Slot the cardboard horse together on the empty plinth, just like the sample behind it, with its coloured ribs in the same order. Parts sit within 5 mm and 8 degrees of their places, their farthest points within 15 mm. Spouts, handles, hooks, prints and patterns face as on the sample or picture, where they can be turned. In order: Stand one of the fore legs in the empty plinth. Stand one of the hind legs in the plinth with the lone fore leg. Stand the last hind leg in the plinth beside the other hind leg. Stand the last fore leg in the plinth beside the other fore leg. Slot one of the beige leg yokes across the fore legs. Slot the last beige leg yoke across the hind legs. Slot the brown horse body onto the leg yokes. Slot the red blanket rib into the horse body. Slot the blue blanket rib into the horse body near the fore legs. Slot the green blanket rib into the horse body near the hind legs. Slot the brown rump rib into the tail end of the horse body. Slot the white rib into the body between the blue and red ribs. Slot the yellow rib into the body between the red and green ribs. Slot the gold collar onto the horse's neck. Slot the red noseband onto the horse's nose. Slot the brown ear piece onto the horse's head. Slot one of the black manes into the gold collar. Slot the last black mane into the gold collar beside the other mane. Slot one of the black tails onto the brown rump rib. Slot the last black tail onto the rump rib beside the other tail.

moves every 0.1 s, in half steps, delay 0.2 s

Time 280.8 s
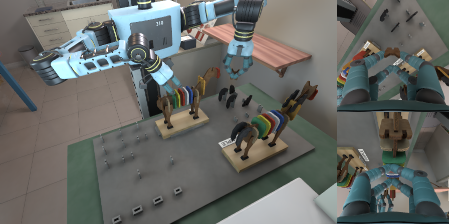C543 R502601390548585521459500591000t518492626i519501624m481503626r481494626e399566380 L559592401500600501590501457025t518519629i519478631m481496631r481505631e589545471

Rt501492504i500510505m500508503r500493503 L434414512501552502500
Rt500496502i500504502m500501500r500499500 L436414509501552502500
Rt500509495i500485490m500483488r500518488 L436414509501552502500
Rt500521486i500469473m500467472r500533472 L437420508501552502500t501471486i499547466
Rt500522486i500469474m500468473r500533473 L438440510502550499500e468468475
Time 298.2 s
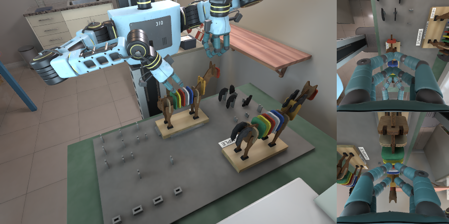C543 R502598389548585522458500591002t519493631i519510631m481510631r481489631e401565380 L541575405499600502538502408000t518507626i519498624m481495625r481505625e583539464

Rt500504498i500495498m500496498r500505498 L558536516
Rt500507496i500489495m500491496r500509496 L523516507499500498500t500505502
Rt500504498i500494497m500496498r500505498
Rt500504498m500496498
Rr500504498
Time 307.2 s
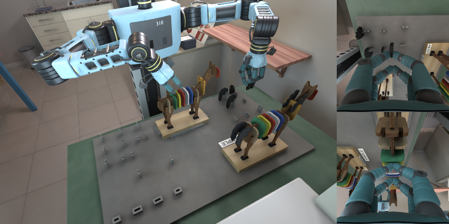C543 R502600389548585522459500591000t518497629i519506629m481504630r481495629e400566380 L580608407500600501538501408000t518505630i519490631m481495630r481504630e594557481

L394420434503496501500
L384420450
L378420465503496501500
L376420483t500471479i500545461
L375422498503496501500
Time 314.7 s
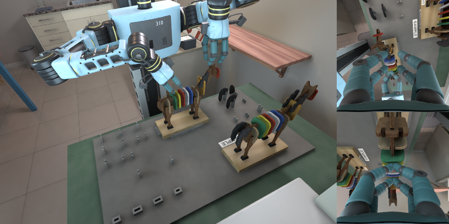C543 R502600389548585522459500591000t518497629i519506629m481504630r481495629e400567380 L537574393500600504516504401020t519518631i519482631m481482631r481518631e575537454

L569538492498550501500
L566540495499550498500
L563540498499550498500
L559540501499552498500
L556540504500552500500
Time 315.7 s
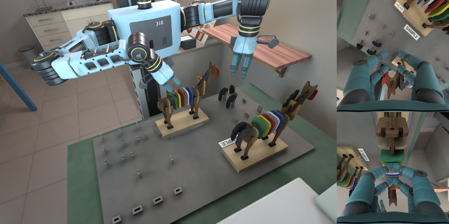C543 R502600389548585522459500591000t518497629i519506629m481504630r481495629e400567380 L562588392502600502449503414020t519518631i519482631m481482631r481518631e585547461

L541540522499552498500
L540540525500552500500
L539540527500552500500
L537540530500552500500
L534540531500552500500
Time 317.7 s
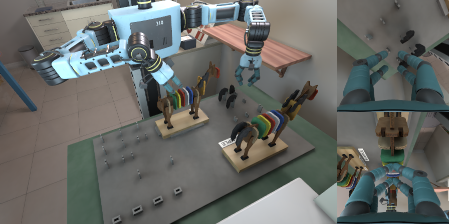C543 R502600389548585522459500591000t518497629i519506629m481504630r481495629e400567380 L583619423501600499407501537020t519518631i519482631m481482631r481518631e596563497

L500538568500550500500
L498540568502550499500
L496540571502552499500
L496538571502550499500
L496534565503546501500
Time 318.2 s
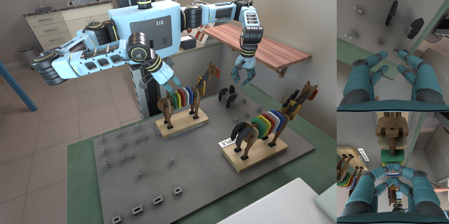C543 R502600389548585522459500591000t518497629i519506629m481504630r481495629e400567380 L583627436500600499425501566020t519518631i519482631m481482631r481518631e594565510

L494528553502536499500
L495518535503524501500
hold
hold
L498500501500502500500
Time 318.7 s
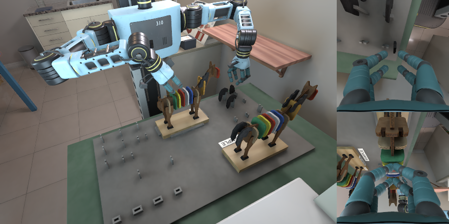C543 R502600389548585522459500591000t518497629i519506629m481504630r481495629e400567380 L583633446500600500445500583020t519518631i519482631m481482631r481518631e590566521

hold
hold
L498510501
L498522501
L498534501
L498538501
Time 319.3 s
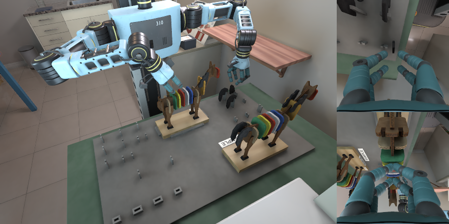C543 R502600389548585522459500591000t518497629i519506629m481504630r481495629e400567380 L583634447500600500446500584020t519518631i519482631m481482631r481518631e590566522

L498534501
L496526501
L498516501500500500500
hold
hold
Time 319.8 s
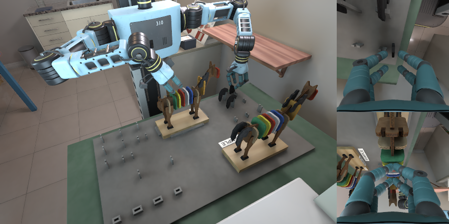C543 R502600389548585522459500591000t518497629i519506629m481504630r481495629e400567380 L583640447499600500446500584020t519518631i519482631m481482631r481518631e590567521

Lt500496500i500505500m500505500r500496500
L497498499
Lt500496500i500505500m500505500
Lt500496500i500505500m500505500r500496500
Lt500496500i500505500m500505500r500496500
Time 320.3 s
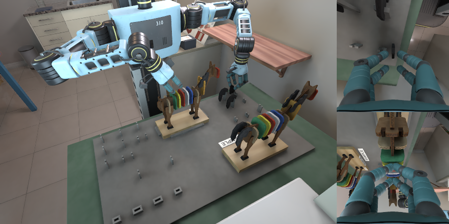C543 R502600389548585522459500591000t518497629i519506629m481504630r481495629e400567380 L583641447499600500446500584014t519515631i519485631m481485631r481516631e591567520

Lt500496500i500505500m500505500r500496500
Lt500495500i500505500m500505500r500496500
Lt499495500i500505500m500505500r500496500
Lt499501500i500500499m500505500r500496501
Li500500499m500503500r500496500
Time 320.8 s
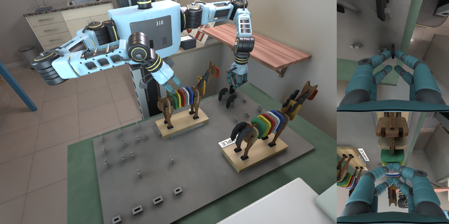C543 R502600389548585522459500591000t518497629i519506629m481504630r481495629e400567380 L583641447499600500446500584003t519510631i519490631m481491631r481511631e591567520

Lr500495500
Lt500492497i500512496m500510495r500491496
Lt500479490i500529483m500527482r500474483
Lt500470480i500541467m500540465r500461467
Lt500469478i500543462m500541461r500459463
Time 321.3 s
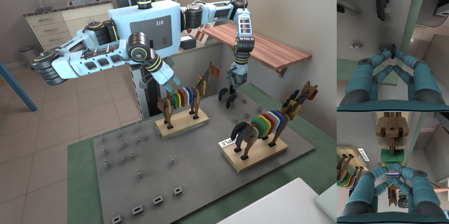C543 R502600389548585522459500591000t518497629i519506629m481504630r481495629e400567380 L583641447499600500446500584003t518510631i519491631m481494632r481507631e591567520

Li500543461
Lt501471480r500461464
hold
hold
hold
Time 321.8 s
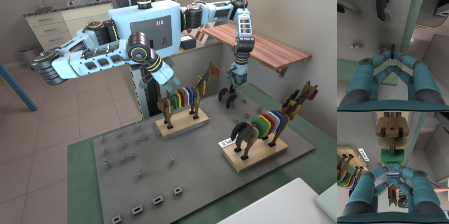C543 R502600389548585522459500591000t518497629i519506629m481504630r481495629e400567380 L583641447499600500446500584000t518507629i519492631m481496630r481505630e591567520

hold
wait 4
L498498501
Lt499472481i500543460
hold
hold
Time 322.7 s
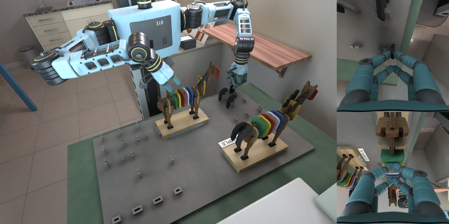C543 R502600389548585522459500591000t518497629i519506629m481504630r481495629e400567380 L583641447499600500446500584000t519506630i519492631m481496630r481505630e591567520

L498482501
L497462499
L496434499
L495412497502496499500
L487396494502486499500
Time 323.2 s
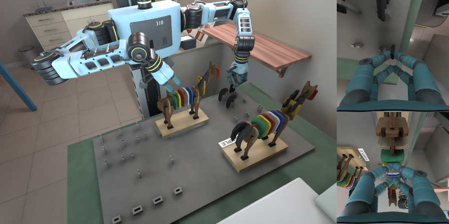C543 R502600389548585522459500591000t518497629i519506629m481504630r481495629e400567380 L583639447499600500446500584000t518507630i519492631m481496630r481505630e590567521

L481388487500476500500
L475390483500466500500
L470398479500458500500
L465412476500454500500
L464426474500450500500
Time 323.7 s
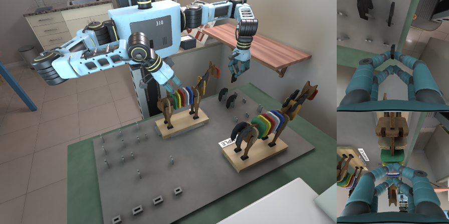C543 R502600389548585522459500591000t518497629i519506629m481504630r481495629e400567380 L580620445500600500438500578000t518507630i519492631m481496630r481505630e590565521

L461436473500448500500
L461444473500448500500
L461450473500448500500
L464456474499448498500
L463460472499448498500e507480453
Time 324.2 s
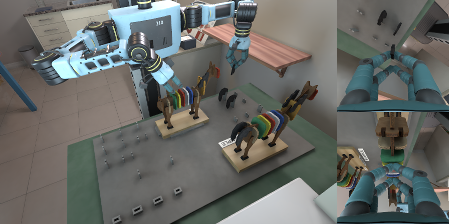C543 R502600389548585522459500591000t518497629i519506629m481504630r481495629e400567380 L574605440500600499416500554000t518507630i519492631m481496630r481505630e593563513

L463462472499448498500
L461464473500448500500t501472482i500544459
L461464473500448500500
L462464475500448500500
L461464473499446498500
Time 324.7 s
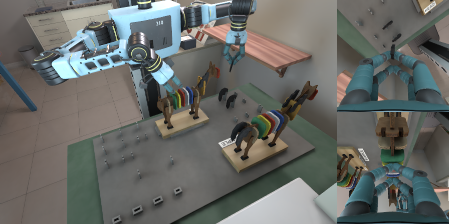C543 R502600389548585522459500591000t518497629i519506629m481504630r481495629e400567380 L567597435501600499402502522000t518507630i519492631m481496630r481505630e595560504

L461464473499446498500
L461466473499446498500
L461466473500448500500
L463466472500448500500
L461466473500448500500
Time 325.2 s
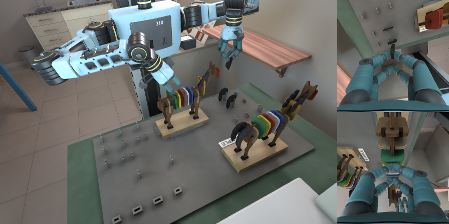C543 R502600389548585522459500591000t518497629i519506629m481504630r481495629e400567380 L560591430503600500401503486000t519507630i519492631m481496630r481505630e595556493

L461466473502448499500
L461464473502446499500e486466452
L461464473502446499500
L463464472499446498500
L462466475499448498500
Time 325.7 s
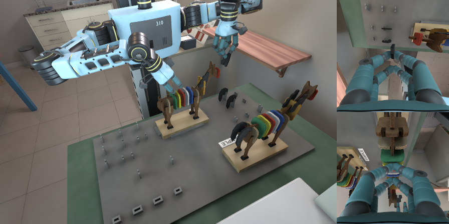C543 R502600389548585522459500591000t518497629i519506629m481504630r481495629e400567380 L553584424503600502412503453000t519507630i519492631m481496630r481505630e594551483

L462466475499448498500
L462466475500448500500
L461466473500448500500
L463466472502448499500e473464463
L461466473502448499500e469454470
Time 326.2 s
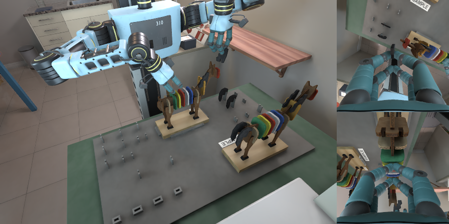C543 R502600389548585522459500591000t518497629i519506629m481504630r481495629e400566380 L546577419503600503434504425000t519507630i519492631m481496630r481505630e590544474

L463464472502446499500e466450475
L463464472500446500500e466454475
L464466474500446500500t500473482i500544458e466462474
L464468474500448500500e468468473
L464470474500448500500
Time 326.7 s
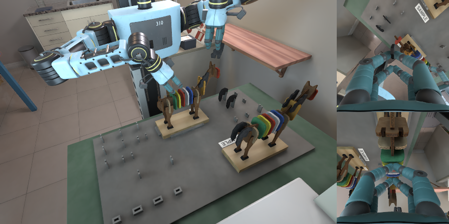C543 R502600389548585522459500591000t518497629i519506629m481504630r481495629e400567380 L539570413502600505465505406000t519507630i519492631m481496630r481505630e584536468

L464472474500448500500
L464476474502448499500
L461482473503448501500
L461490473501448502500
L463502472501448502500
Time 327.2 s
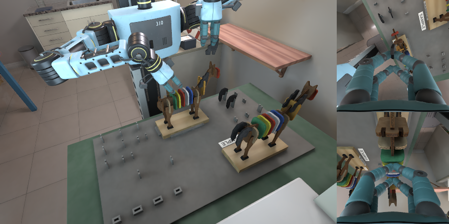C543 R502600389548585522459500591000t518497629i519506629m481504630r481495629e400567380 L532565408500600506500506400000t519507630i519492631m481496630r481505630e578530463

L464516474500448500500
L469538477500452500500
L472560480500460500500
L481578487500472500500e502514487
L487588494501482502500
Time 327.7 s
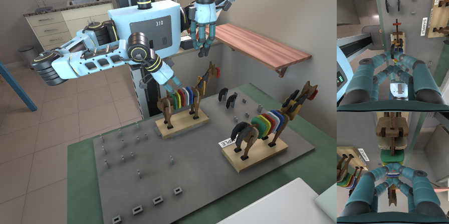C543 R502600389548585522459500591000t518497629i519506629m481504630r481495629e400567380 L525565403497600507534507406000t519507630i519492631m481496630r481505630e572528458

L493580498
L497566499
L498542501
Lt500473483i501544457
hold
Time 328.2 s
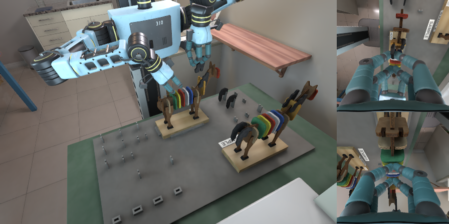C543 R502600389548585522459500591000t518497629i519506629m481504630r481495629e400566380 L523581401496600507546508412000t519507630i519492631m481496630r481505630e574531456

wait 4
L501500502
hold
hold
hold
L503504503501504497500
L504508505503508497500
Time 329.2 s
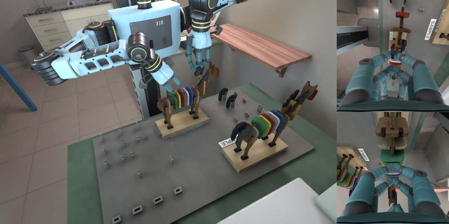C543 R502600389548585522459500591000t518497629i519506629m481504630r481495629e400566380 L523583401496600506546508412000t518507630i519493631m481496630r481505630e574532456

L504508507
hold
hold
hold
hold
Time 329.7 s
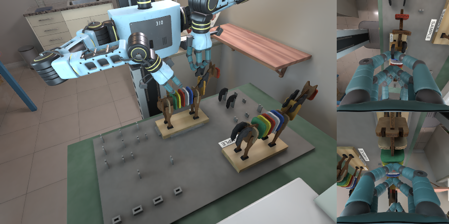C543 R502600389548585522459500591000t518497629i519506629m481504630r481495629e400566380 L523584402497600508543508410000t518507630i519493631m481496630r481505630e574533456

L500502500
L500506500
L500510500502502499500
L499512503
L499514503
L499514503500500500500i501544456
L500514500
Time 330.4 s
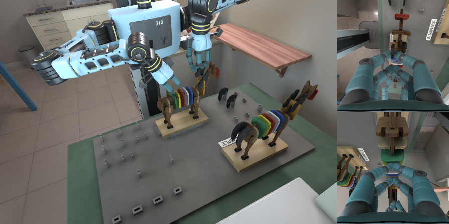C543 R502600389548585522459500591000t518497629i519506629m481504630r481495629e400566380 L524586402498600509543509410000t518507630i519493631m481496630r481505630e574533455

L500514500
L500514500
L498516501
L498516501
L499516503
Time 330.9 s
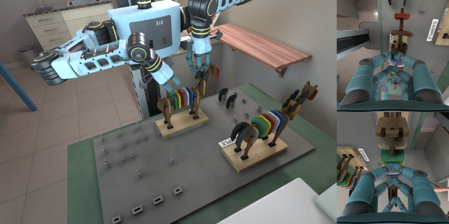C543 R502600389548585522459500591000t518497629i519506629m481504630r481495629e400566380 L524588402498600509543509410000t518507630i519493630m481496630r481505630e575534455

L501516502
L501518502
L500516500
hold
hold
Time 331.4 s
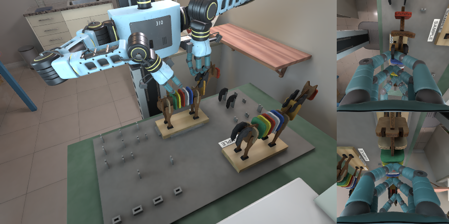C543 R502600389548585522459500591000t518497629i519506629m481504630r481495629e400566380 L524591402498600509543509410000t518507630i519493630m481496630r481505630e575535455

hold
L498506501500500500500
L494506500499500496500
L490504501498502494500
L489506499498502494500
L492506501498502494500
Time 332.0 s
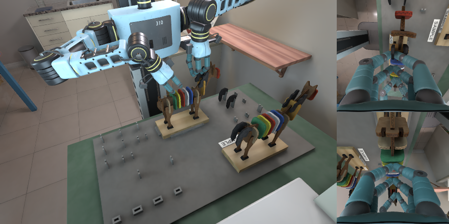C543 R502600389548585522459500591000t518497629i519506629m481504630r481495629e400566380 L523591402499600508543508410000t518507630i519493630m481496630r481505630e575535454

L496510501
L500510500
L503514501
L503516501
L503516501
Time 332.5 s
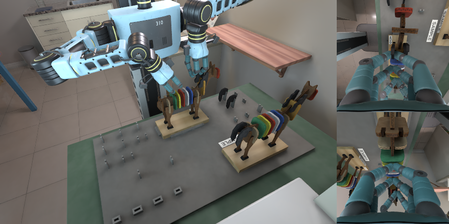C543 R502600389548585522459500591000t518497629i519506629m481504630r481495629e400566380 L522592402502600507542506410000t518507630i519493630m481496630r481505630e574534453

L502514499t500473483i501544456
L500512500i501544456
L500508500i501544456
Li501544456
Lt500473484i501544456
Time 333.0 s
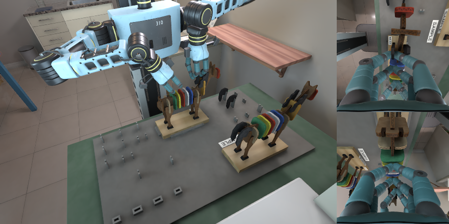C543 R502600389548585522459500591000t518497629i519506629m481504630r481495629e400566380 L523594402503600507542506410000t518507630i519493630m481496630r481505630e574535453

Li501544456
Li501544456
L500500500500500500500t500473483i501544456
Li501544456
Li501544456
Li501544456
Li501544456
Li501544456
Rt501528479r500539464
Rt501527479i500460465m500462464r500538464 Lm500539462r500462464
Rm500461464r500539464 Lt500480489i500535472m500530476r500471477
Rt500528479i500459465 L498502501t500494498i500512494m500508495r500493495
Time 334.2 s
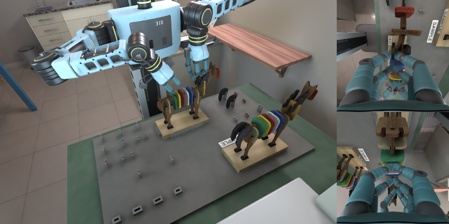C543 R502600389548585522459500591000t518497629i519506629m481504630r481495629e400566380 L523594402503600507542506410000t518507630i519493630m481496630r481505630e574535453

L498504501t500501500i500499500m500495500r500505500
Lt500503500i500497500m500492500r500507500
Rt501529479m500460464r500540464 Lt500505500i500495500m500489501r500509501
L500504500501500502500t500508500i500494500m500490501r500508501
Lt500509501
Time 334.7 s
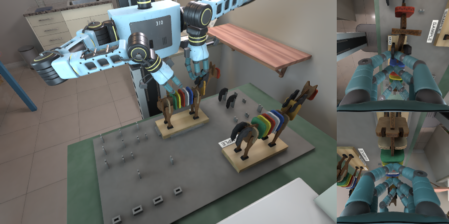C543 R502600389548585522459500591000t518497629i519506629m481504630r481495629e400566380 L523594402503600507542505410003t518509630i519490631m481493630r481509630e574535453

Lt500508501i500497500
Lt501506501m500499500
Lt501505501
Rt500529479 Lr500499500
Lt500503501m500501500
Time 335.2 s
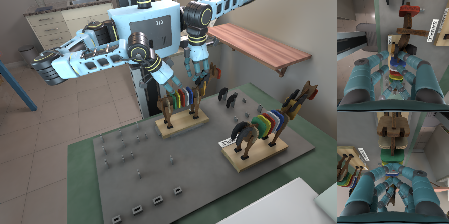C543 R502600389548585522459500591000t518497629i519506629m481504630r481495629e400566380 L523595402502600507542506410016t518517630i519485631m481483631r481517631e574535453

hold
Lt500501501
Ri500459465 Lm500501500r500499500
Lt500500501
hold
R498506501 L501500502t500500501
R498492501500506500500 L501486502
R495480497500514500500 L501464502
R490472495500528500500 L503432501
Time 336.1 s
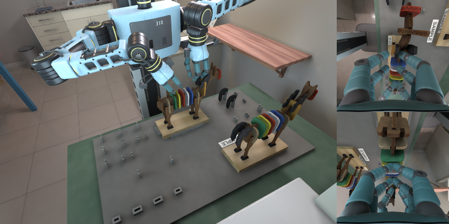C543 R502600389548585522459500591000t518497629i519506629m481504630r481495629e400566380 L523594402502600507542506410016t519517631i519485631m481485631r481515631e574535453

R487470494500540500500i500458463 L508406506t500498499
R485476494500548500500 L530390513497502499500
R485484492500552500500 L557392519t500501499i500497500m500497500r500503500
R486490490498552501500 L591418526496502499500
R488494489498554501500t500527480i500459465m500461466r500539466 L616454533496502499500t500502500
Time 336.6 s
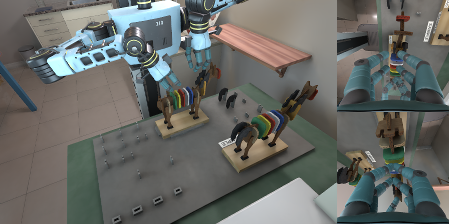C543 R500596388551585513476500597000t518497629i519506630m481504630r481495629e397564381 L524582402502600507542506410015t519516631i519485631m481485631r481515631e574532456

R488496489501554502500t500508497i500478489m500480489r500520489 L631492538496502499500
R488498489501554502500t500465507i500526507m500527507r500473507e495482504 L635524539495504497500e562538583
R486500490501552502500t500438502i500558502m500558502r500440502 L630552536e556546580
R485500488501552502500t500442500i500561501m500560501r500439501 L619576534497504497500
R485500488500554500500t500462495m500546496r500454496 L598600528497502497500
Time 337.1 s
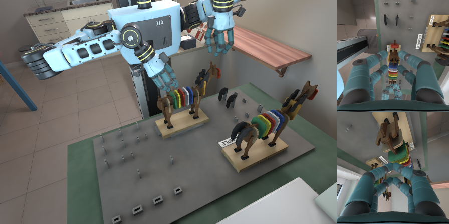C543 R498595385552585494512500599000t518493632i519506631m481506631r481494631e394562382 L545573408502600504541503409020t519518631i519482631m481482631r481518631e583534469

R485502488500554500500m500522495 L577620523
R485502488500554500500t500496498i500507497r500493497 L550634517
R486504490501554502500 L529642511
R485502488501554502500m500501499 L513646506
R485502488501554502500 L504644505e511542501
